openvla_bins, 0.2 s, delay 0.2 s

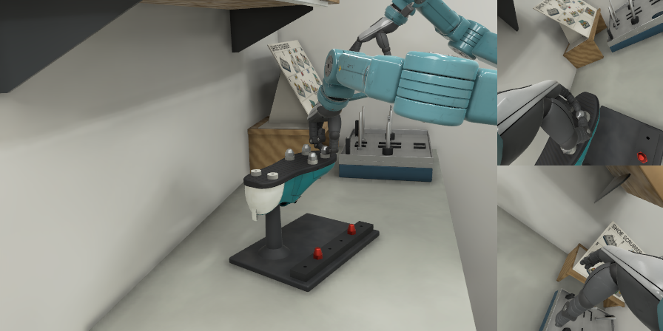R 340 -273 1296, 5 96 28, -88 -9 47, 96, tips 15 -12 123, 21 106 124, 4 106 125. L 169 -25 1038, 5 96 27, 38 23 -89, 5, tips 18 -32 106, 18 -61 108, 7 -44 65. Base. Camera 470, -5 -96 -28

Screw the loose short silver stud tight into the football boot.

128 128 128 128 128 128 255 128 128 128 128 128 128 128 128 128 128 126 127 127 90 117 21 128 129 128 128 126 128 128 128 128 128 128 128
